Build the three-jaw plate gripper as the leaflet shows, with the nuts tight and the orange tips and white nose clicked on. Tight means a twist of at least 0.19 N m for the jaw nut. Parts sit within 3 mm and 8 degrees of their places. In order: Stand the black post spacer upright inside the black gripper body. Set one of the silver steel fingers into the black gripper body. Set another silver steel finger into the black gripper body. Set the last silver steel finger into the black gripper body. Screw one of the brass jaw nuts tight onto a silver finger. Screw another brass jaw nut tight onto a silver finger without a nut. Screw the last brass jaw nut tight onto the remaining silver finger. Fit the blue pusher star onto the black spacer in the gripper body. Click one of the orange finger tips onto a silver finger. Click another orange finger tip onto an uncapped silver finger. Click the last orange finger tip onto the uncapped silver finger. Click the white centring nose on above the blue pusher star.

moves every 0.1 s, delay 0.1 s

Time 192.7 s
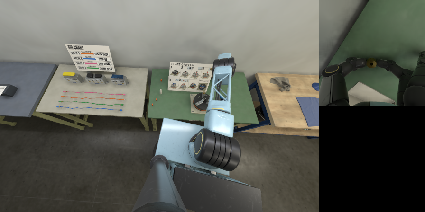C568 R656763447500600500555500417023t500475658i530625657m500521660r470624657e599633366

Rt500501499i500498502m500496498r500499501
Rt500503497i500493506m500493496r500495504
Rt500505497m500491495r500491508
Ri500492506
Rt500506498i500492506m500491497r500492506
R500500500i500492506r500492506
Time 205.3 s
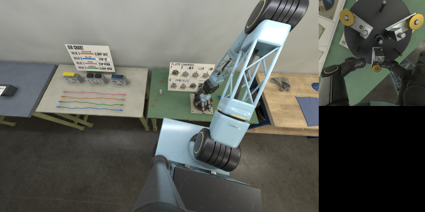C568 R595739359500600500544500410036t500472657i530625657m500532661r470619662e595555350

R486500474m500491498
R505500472m500490497
R522500483m500497499
R530500499
R526500516m500501501
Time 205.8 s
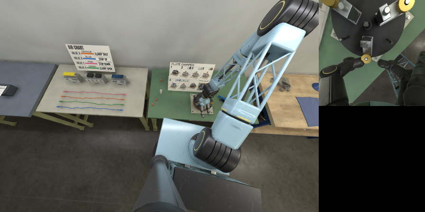C568 R593738350499600500545500411037t500465660i530625657m500525659r470619662e606555346

R514501523t500509497
R495500523t500509497
R480500518t500503499
R472500503
R474500486t500499500
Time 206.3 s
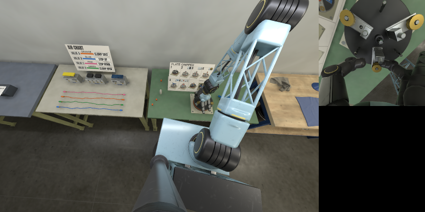C568 R595739359500600500544500410036t500472658i530625657m500532661r470619662e595555350

R485500473t500499500m500491497
R505500472m500490496
R523500483m500497499
R530500500m500500501
R525500516
